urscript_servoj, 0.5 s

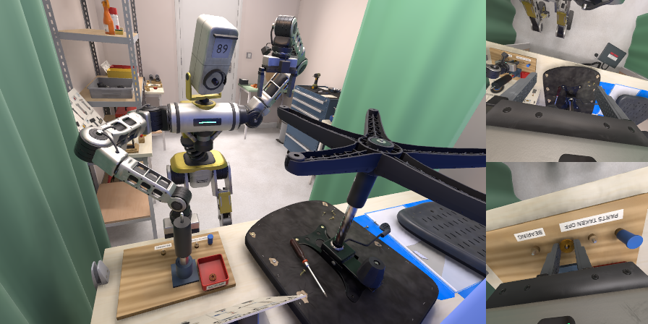R joints 96 34 -123 101 -91 60 -114, 428 -156 39, 0 0 -100, 1 100 0, 27. L joints -3 142 51 96 -27 111 -134, 261 211 533, 0 0 -100, 0 100 0, 110. Torso joints 374. Base. Camera 1002 -207 707, -80 35 -49, 35 93 9
servoj([1.6708, 0.5907, -2.1451, 1.7561, -1.5837, 1.0461, -1.9877]) # right
rq_move(193) # right
servoj([-0.0491, 2.4736, 0.8950, 1.6770, -0.4743, 1.9452, -2.3303]) # left
rq_move(0) # left
set_torso([0.374])
set_base([0.000, 0.000, 0.0000])

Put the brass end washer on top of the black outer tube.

servoj([1.8239, 0.6347, -2.1032, 1.8321, -1.4622, 1.1548, -2.0128]) # right
rq_move(255) # right
servoj([-0.0493, 2.4746, 0.8953, 1.6752, -0.4739, 1.9463, -2.3307]) # left
